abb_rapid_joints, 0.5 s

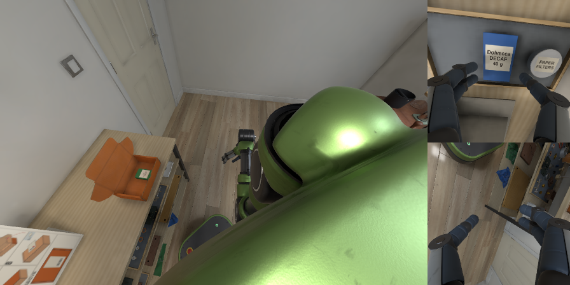R joints 44 -7 113 -5 -103 -115, 343 -382 804, 20 54 -82, 28 77 57, 68, tips 0 -43 146, 12 42 147, -12 41 146. L joints 80 46 45 28 -61 134, 244 896 858, 0 0 -100, 75 66 0, 69, tips 0 44 145, 12 -43 147, -12 -43 147. Torso joints 609. Base. Camera 87 -44 1603, 44 -36 -82, -64 -77 0
T_ROB_R: MoveAbsJ [43.9,-7.5,112.7,-4.6,-102.9,-115.1], vmax, fine, tool0;
T_ROB_R: g_MoveTo 67.7;
T_ROB_R: Set_thumb [0.0,-43.2,145.8];
T_ROB_R: Set_index [11.5,42.0,146.6];
T_ROB_R: Set_middle [-11.5,41.2,146.5];
T_ROB_L: MoveAbsJ [80.0,45.7,45.0,27.5,-60.6,134.0], vmax, fine, tool0;
T_ROB_L: g_MoveTo 69.4;
T_ROB_L: Set_thumb [0.0,43.9,145.4];
T_ROB_L: Set_index [11.5,-42.6,146.9];
T_ROB_L: Set_middle [-11.5,-42.7,146.5];
Set_torso [608.5];
Set_base [0.0,0.0,0.0];

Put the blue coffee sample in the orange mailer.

T_ROB_R: g_MoveTo 67.8;
T_ROB_R: Set_thumb [0.0,-43.1,145.9];
T_ROB_R: Set_index [11.5,41.9,146.7];
T_ROB_L: MoveAbsJ [80.1,47.2,36.8,29.7,-54.7,130.0], vmax, fine, tool0;
T_ROB_L: g_MoveTo 74.0;
T_ROB_L: Set_thumb [0.0,46.1,145.3];
T_ROB_L: Set_index [11.5,-45.0,146.9];
T_ROB_L: Set_middle [-11.5,-45.1,146.5];
Set_base [0.1,-0.1,0.0];
